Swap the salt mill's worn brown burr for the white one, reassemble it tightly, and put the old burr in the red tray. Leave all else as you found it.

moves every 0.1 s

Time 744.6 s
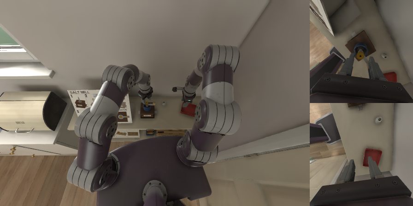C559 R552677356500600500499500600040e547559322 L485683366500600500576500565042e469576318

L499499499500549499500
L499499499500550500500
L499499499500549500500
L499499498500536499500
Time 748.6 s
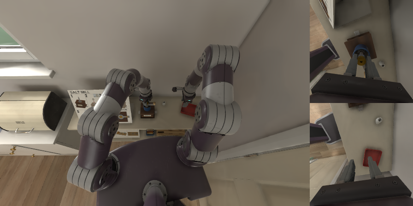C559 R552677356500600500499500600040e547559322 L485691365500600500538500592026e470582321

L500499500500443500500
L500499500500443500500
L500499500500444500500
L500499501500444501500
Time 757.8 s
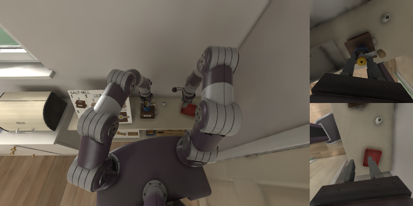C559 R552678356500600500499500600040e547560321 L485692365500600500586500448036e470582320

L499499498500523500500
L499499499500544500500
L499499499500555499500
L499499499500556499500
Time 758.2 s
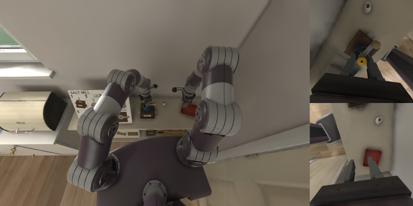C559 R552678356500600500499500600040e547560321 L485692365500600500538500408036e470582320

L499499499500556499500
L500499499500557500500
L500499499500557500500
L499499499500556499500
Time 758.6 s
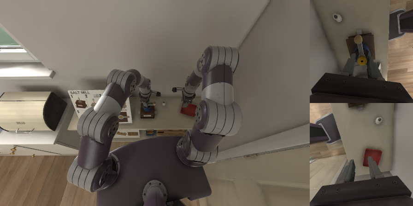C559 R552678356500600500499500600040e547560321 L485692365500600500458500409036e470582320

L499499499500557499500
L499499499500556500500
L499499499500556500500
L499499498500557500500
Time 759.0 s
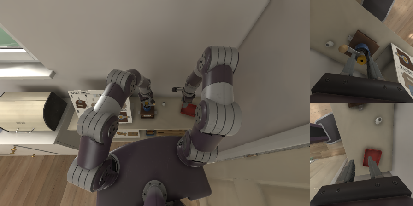C559 R552678356500600500499500600040e547560321 L485692365500600500408500461036e470582320

L499499499500556499500
L500499499500556499500
L499499499500556500500
L499499499500557500500
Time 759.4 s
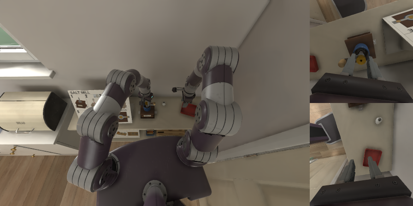C559 R552678356500600500499500600040e547560321 L485692365500600500414500551036e470582320

L499499499500556500500
L499499498500556500500
L500499498500557500500
L500499499500557499500
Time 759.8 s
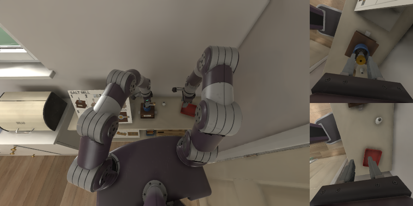C559 R552678356500600500499500600040e547560321 L485692365500600500480500598036e470582320

L499499499500557499500
L499499499500553500500
L499499499500533500500
hold
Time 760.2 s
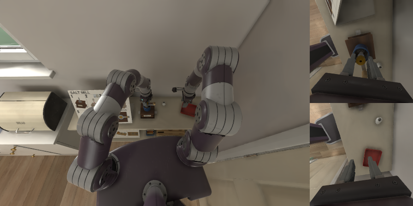C559 R552678356500600500499500600040e547560321 L485692365500600499538501592036e470582320

L499499499501502500500
L499499499501500500464
hold
hold
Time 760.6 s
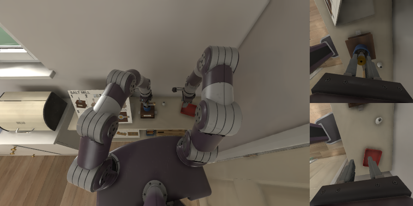C559 R552678356500600500499500600040e547560322 L485692365500600500540500592026e470582320

hold
L500499500500496500500
L500499500500477500500
L500499500500456500500
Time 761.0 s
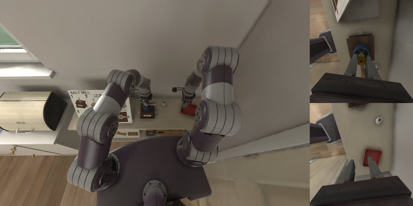C559 R552678356500600500499500600040e547560322 L485692365500600500519500598026e470582320

L500499500500445500500
L500499500500443500500
L500499501500443500500
L500499501500442501500
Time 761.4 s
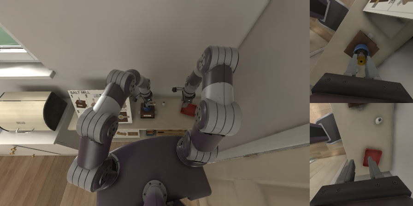C559 R552678356500600500499500600040e547560322 L485692365500600500440500580026e470582321

L500499501500442501500
L500499501501443500500
L500499501501443500500
L500499501501443500500
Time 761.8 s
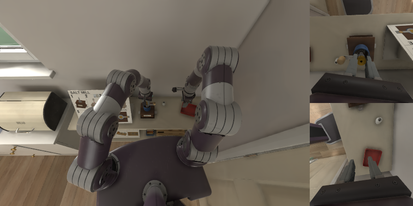C559 R552678356500600500499500600040e547560322 L485692365500600499402500520026e470582321

L499499501501442501500
L499499501501443501500
L499499501501442501500
L499499501501442501500
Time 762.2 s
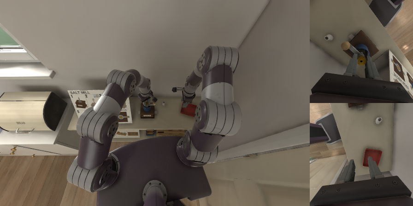C559 R552678356500600500499500600040e547560322 L485692365500600499426499433026e470583320

L499499501501443501500
L499499501501443501500
L499499501501442501500
L499499501501442501500
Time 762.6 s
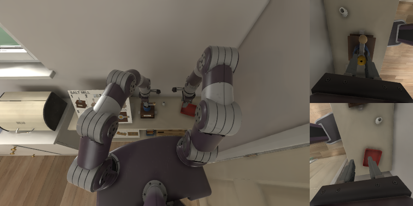C559 R552678356500600500499500600040e547560322 L485692365500600499490499401025e470583321

L499499501501443500500
L499499501501442500500
L499499501501443501500
L499499500501446501500
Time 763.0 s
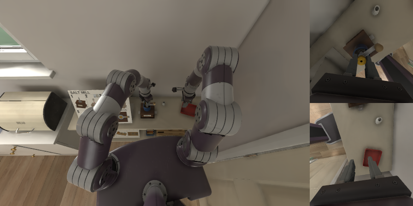C559 R552678356500600500499500600040e547560322 L485691365500600499574500432025e470583320

L499499500501466500500
L499499500501487500500
hold
hold
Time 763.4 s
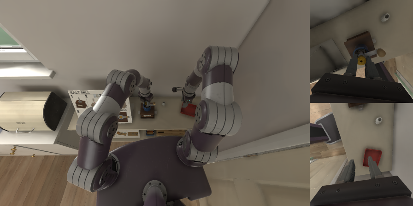C559 R552678356500600500499500600040e547560322 L485691365500600500586500449025e470582320

L499499500500500500511
hold
L499500499500503500500
L499499499501523500500
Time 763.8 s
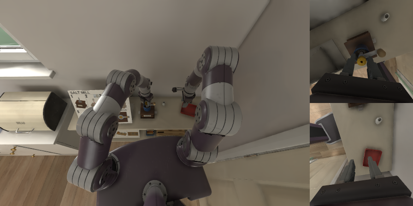C559 R552678356500600500499500600040e547560321 L485692365500600499583500444036e470583320

L499499499501544500500
L499499499500554500500
L500499499500556500500
L500499499500557499500
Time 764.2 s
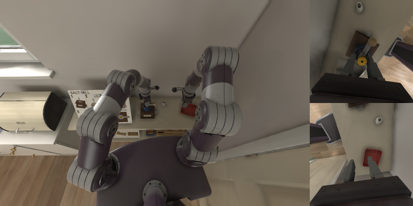C559 R552678356500600500499500600040e547560321 L485691365500600500519500402036e470582320

L499499498500556499500
L499499498500557499500
L499499499500556500500
L499499499500556500500
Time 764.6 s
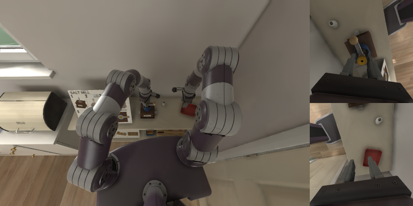C559 R552678356500600500499500600040e547560321 L485691365500600500440500420036e470582320

L499499499500557500500
L499499499500557500500
L499500499499556500500
L499500498499556500500
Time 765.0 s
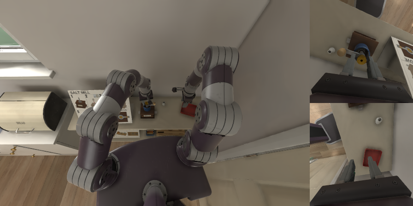C559 R552678356500600500499500600040e547560321 L485692365500600500400500491036e470583320

L499499498500556499500
L500499499500557499500
L499499499500557500500
L499499499500556500500
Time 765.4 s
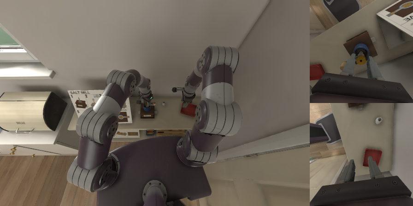C559 R552678356500600500499500600040e547560321 L485691365500600500426500568036e470583320

L499499499500556499500
L499499499500556499500
L499499499500557500500
L500499499500557500500
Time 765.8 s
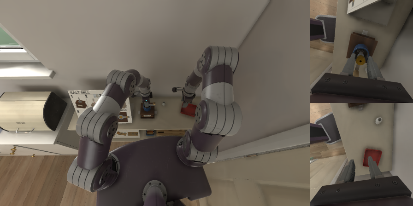C559 R552678356500600500499500600040e547560321 L485691365500600500500500600036e470583320

L500499499500553499500
L499499499501533499500
L499499499501512500500
hold
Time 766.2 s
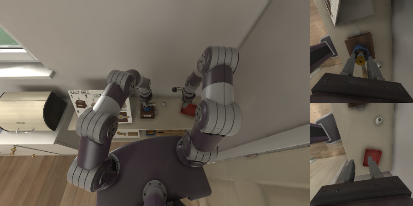C559 R552678356500600500499500600040e547560321 L485691365500600500539500592036e470583320

L499499498500500500464
hold
hold
hold
L500499500500496500500
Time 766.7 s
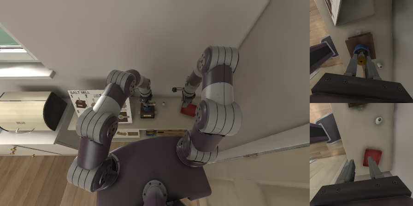C559 R552678356500600500499500600040e547560322 L485692365500600500540500592025e470583320

L500499500500477500500
L500499500501456500500
L500498500501444500500
L500498501500443500500
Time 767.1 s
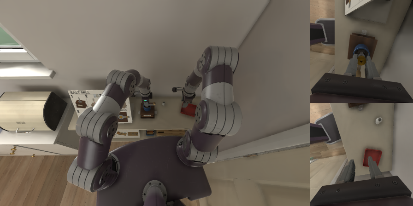C559 R552678356500600500499500600040e547560322 L485691365500600500487500599025e470582320

L500498501500443500500
L500498501501443501500
L500498501501443501500
L500498501501443500500
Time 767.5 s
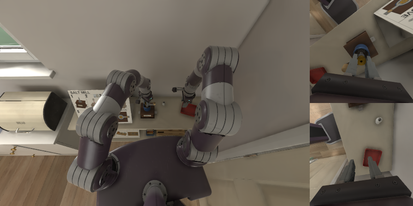C559 R552678356500600500499500600040e547560322 L485691365499600500418500558025e470583320

L500498501501442500500
L499497501501443500500
L499497501501443500500
L499497501501442501500
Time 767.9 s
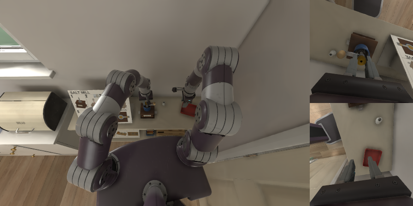C559 R552678356500600500499500600040e547560322 L485691365500600499401500489025e470582320

L499497501501443501500
L499497501501443501500
L499497501501443500500
L499497501501443500500
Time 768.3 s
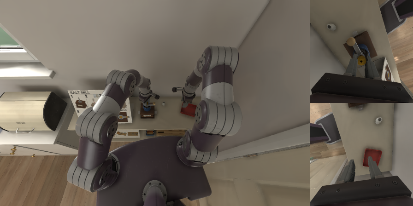C559 R552678356500600500499500600040e547560321 L485691365500600500450500413025e470582320

L499496501500443501500
L499496501500443501500
L499496501501442501500
L499496501501442501500
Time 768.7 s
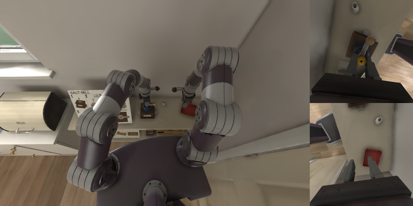C559 R552678356500600500499500600040e547560321 L485691365500600499531499405025e470582320

L499496500501443501500
L499497500501446500500
L499498500501466500500
hold
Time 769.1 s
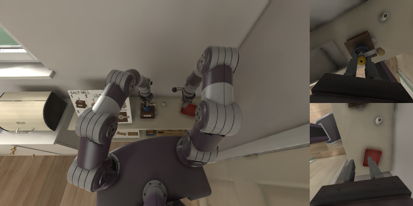C559 R552678356500600500499500600040e547560321 L485691365500600500585500448025e470582320

hold
hold
L499491500
L497483498500499500500
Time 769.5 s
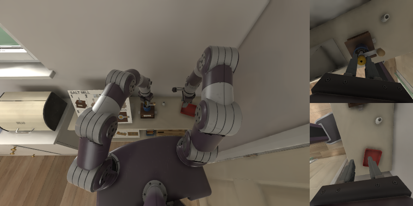C559 R552678356500600500499500600040e547560321 L485689365500600500586500449025e470581319

L484478488500497500500
R497499498 L470479476500494500500
R486499499 L461484470500492500500
R472498502 L457491468499490500500
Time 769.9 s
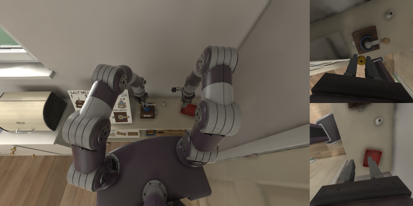C559 R549678356500600500499500600040e546560321 L474682358500600501590500456025e463570314

R459499505 L454495470499489500500
R450499506 L452497473499488501500
R447499507 L451498477499487501500
R446499506 L450499480499486501500
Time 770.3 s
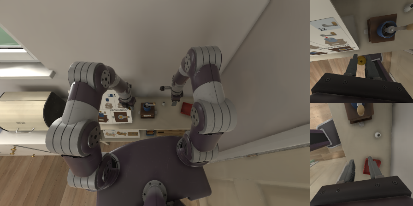C559 R531678359501600500499500600040e535561323 L455680347501600500596499473025e452564309

R446499506 L449499484500485501500
R446499506 L448499488500485501500
R447501506 L447500493499486501500
R446502507 L448500498499487501500
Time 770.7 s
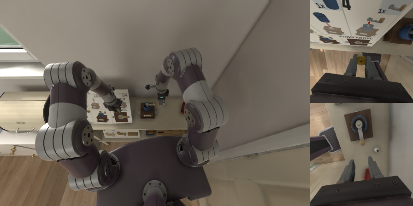C559 R508678362501600500499500600040e522564324 L433680342501600500600499494025e439562307

R447505507 L456500501500487501500
R449508506 L466499501500488501500
R461512504 L481499500500493501500
R473515503 L494499499
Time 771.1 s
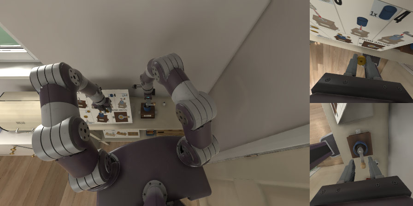C559 R489681364501600500499500600040e511571325 L419680343501600500599499510025e432564306

R487511501
hold
hold
hold
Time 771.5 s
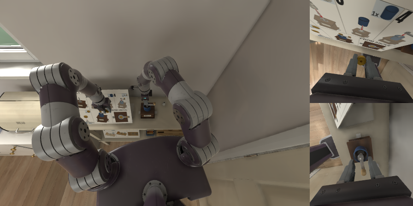C559 R485684365501600500499500600040e508574326 L419680343500600500599500510025e431564306

hold
hold
R501500500 L501499500
R502500500 L502499500
hold
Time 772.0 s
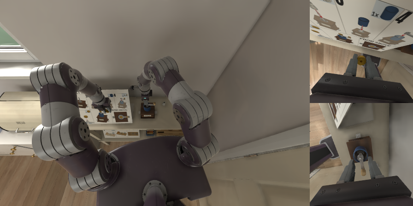C559 R485685365500600500499500600040e508574327 L419680343500600500599500510025e431564306

hold
hold
R502506497
R502514496
